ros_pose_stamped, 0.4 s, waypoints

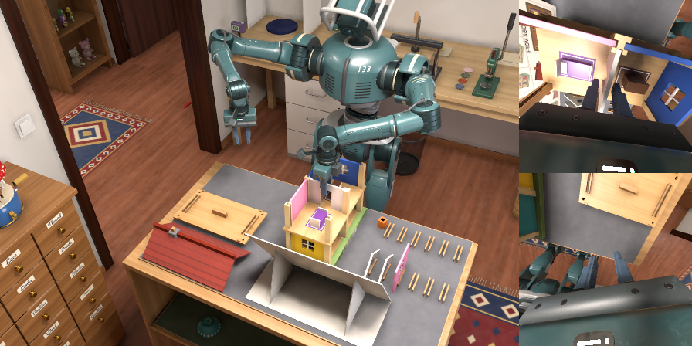R 448 -259 286, 0 0 -100, 49 -87 0, 30. L 499 87 229, 0 0 -100, -100 0 0, 24. Base. Camera 1702 602 1419, -64 -41 -65, -49 87 -6
right_pose: {position: {x: 0.4482, y: -0.2593, z: 0.2856}, orientation: {x: -0.967, y: -0.256, z: 0.001, w: 0.001}}
right_gripper: {position: 0.0299}
left_pose: {position: {x: 0.4988, y: 0.0873, z: 0.2292}, orientation: {x: 0.706, y: -0.708, z: 0.001, w: 0.001}}
left_gripper: {position: 0.0241}
base: {forward: 0.0000, left: 0.0000, turn_left: 0.000}

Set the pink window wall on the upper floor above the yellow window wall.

right_pose: {position: {x: 0.4481, y: -0.2593, z: 0.2857}, orientation: {x: -0.967, y: -0.256, z: 0.001, w: 0.001}}
left_pose: {position: {x: 0.5009, y: 0.0892, z: 0.2664}, orientation: {x: 0.705, y: -0.709, z: 0.001, w: 0.001}}
base: {forward: -0.0001, left: 0.0002, turn_left: 0.000}
